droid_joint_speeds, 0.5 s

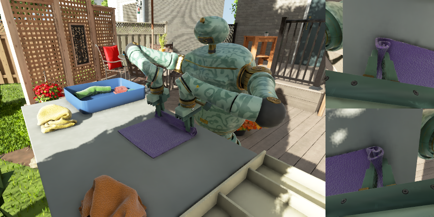R joints 128 23 -109 112 -92 89 139, 434 -66 835, -19 0 -98, -98 -9 19, 11. L joints 101 38 -79 120 141 -121 35, 428 129 834, -20 -4 -98, 98 2 -20, 11. Torso joints 151. Base. Camera 975 620 1232, -58 -72 -39, -78 62 1

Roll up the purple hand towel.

[-0.13, -0.10, -0.04, -0.46, 0.30, 0.34, -0.55, 0.94, 0.03, -0.11, -0.11, -0.46, 0.50, -0.18, -0.18, 0.94, 0.000, 0.000, 0.000, 0.000]
